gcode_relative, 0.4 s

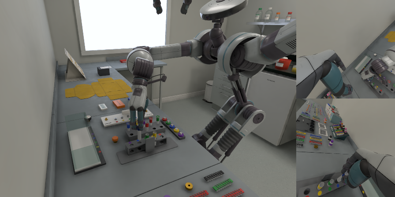R 635 371 134, 2 5 -100, 42 91 5, 5, tips 21 44 153, 33 68 155, 9 69 154. L 535 427 583, 0 0 -100, -100 0 0, 36, tips 21 -19 153, 22 -97 154, 8 -54 93. Base. Camera 703 1021 544, -15 -90 -40, -99 16 1

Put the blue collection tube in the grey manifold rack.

T1 G91 G1 X0.1 Y0.0 Z-5.3 A0.0 B0.0 C0.0 S0.0
T2 G91 G1 X0.0 Y0.0 Z0.0 A0.0 B0.0 C0.0 S36.6
